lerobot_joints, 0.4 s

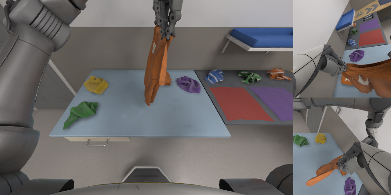R joints 121 67 -78 105 -74 72 -141, 501 -67 1239, 1 0 -100, 86 50 1, 0, tips 18 45 134, 26 55 136, 6 53 136, -11 51 132. L joints 102 34 -50 80 92 -83 17, 674 -59 1239, -1 0 -100, -57 82 1, 0, tips 18 -47 134, 26 -52 135, 6 -53 136, -11 -51 132. Torso joints 644. Base. Head 0 48. Camera 135 0 1340, 67 0 -75, 0 -100 0
{"right_j1.pos": 121.3, "right_j2.pos": 67.4, "right_j3.pos": -78.1, "right_j4.pos": 105.2, "right_j5.pos": -74.4, "right_j6.pos": 71.8, "right_j7.pos": -141.3, "right_grip.pos": 0, "right_thumb_x.pos": 17.7, "right_thumb_y.pos": 45.4, "right_thumb_z.pos": 134.3, "right_index_x.pos": 25.7, "right_index_y.pos": 55.4, "right_index_z.pos": 136.1, "right_middle_x.pos": 5.9, "right_middle_y.pos": 52.9, "right_middle_z.pos": 136.5, "right_ring_x.pos": -11.1, "right_ring_y.pos": 51.1, "right_ring_z.pos": 131.7, "left_j1.pos": 101.8, "left_j2.pos": 33.7, "left_j3.pos": -49.8, "left_j4.pos": 80.0, "left_j5.pos": 91.7, "left_j6.pos": -83.0, "left_j7.pos": 16.9, "left_grip.pos": 0, "left_thumb_x.pos": 17.9, "left_thumb_y.pos": -46.7, "left_thumb_z.pos": 134.0, "left_index_x.pos": 25.8, "left_index_y.pos": -52.3, "left_index_z.pos": 135.2, "left_middle_x.pos": 5.8, "left_middle_y.pos": -52.7, "left_middle_z.pos": 135.5, "left_ring_x.pos": -11.4, "left_ring_y.pos": -50.8, "left_ring_z.pos": 131.7, "t1.pos": 643.8, "forward.pos": 0.0, "left.pos": 0.0, "turn_left.pos": 0.0, "pan.pos": -0.1, "tilt.pos": 48.0}

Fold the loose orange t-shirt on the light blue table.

{"right_j1.pos": 119.1, "right_j2.pos": 76.4, "right_j3.pos": -77.9, "right_j4.pos": 108.2, "right_j5.pos": -72.3, "right_j6.pos": 72.5, "right_j7.pos": -146.9, "right_grip.pos": 0, "right_thumb_x.pos": 22.7, "right_thumb_y.pos": 85.3, "right_thumb_z.pos": 111.3, "right_index_x.pos": 18.5, "right_index_y.pos": 29.4, "right_index_z.pos": 122.8, "right_middle_x.pos": 4.7, "right_middle_y.pos": 39.2, "right_middle_z.pos": 127.5, "right_ring_x.pos": -11.1, "right_ring_y.pos": 51.7, "right_ring_z.pos": 131.4, "left_j1.pos": 104.5, "left_j2.pos": 27.0, "left_j3.pos": -51.3, "left_j4.pos": 76.1, "left_j5.pos": 89.0, "left_j6.pos": -81.4, "left_j7.pos": 19.6, "left_grip.pos": 0, "left_thumb_x.pos": 22.9, "left_thumb_y.pos": -85.6, "left_thumb_z.pos": 111.1, "left_index_x.pos": 17.8, "left_index_y.pos": -28.9, "left_index_z.pos": 123.0, "left_middle_x.pos": 5.3, "left_middle_y.pos": -39.7, "left_middle_z.pos": 128.1, "left_ring_x.pos": -11.4, "left_ring_y.pos": -51.6, "left_ring_z.pos": 131.7, "t1.pos": 644.7, "forward.pos": 0.0, "left.pos": 0.0, "turn_left.pos": 0.0, "pan.pos": 0.0, "tilt.pos": 47.9}
